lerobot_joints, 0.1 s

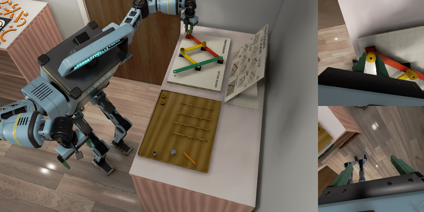R joints 19 124 31 118 126 -86 40, 394 -338 236, 0 0 -100, 0 -100 0, 110. L joints 117 115 -84 79 -89 93 53, 193 771 73, 0 0 -100, 100 -2 0, 27. Torso joints 343. Base. Camera 994 -494 1239, -39 45 -80, 78 62 -4
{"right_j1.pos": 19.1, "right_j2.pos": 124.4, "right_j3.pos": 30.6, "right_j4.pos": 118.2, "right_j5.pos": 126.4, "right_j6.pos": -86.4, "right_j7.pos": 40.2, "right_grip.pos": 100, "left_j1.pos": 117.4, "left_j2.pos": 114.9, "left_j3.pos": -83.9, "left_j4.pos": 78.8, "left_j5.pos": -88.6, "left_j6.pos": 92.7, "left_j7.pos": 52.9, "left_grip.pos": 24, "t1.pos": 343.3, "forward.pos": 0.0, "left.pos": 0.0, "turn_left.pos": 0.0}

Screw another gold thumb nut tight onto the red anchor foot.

{"right_j1.pos": 19.1, "right_j2.pos": 124.4, "right_j3.pos": 30.6, "right_j4.pos": 118.2, "right_j5.pos": 126.4, "right_j6.pos": -86.4, "right_j7.pos": 40.2, "right_grip.pos": 100, "left_j1.pos": 117.4, "left_j2.pos": 115.1, "left_j3.pos": -84.3, "left_j4.pos": 79.1, "left_j5.pos": -88.5, "left_j6.pos": 92.3, "left_j7.pos": 52.9, "left_grip.pos": 19, "t1.pos": 343.3, "forward.pos": 0.1, "left.pos": 0.0, "turn_left.pos": 0.0}
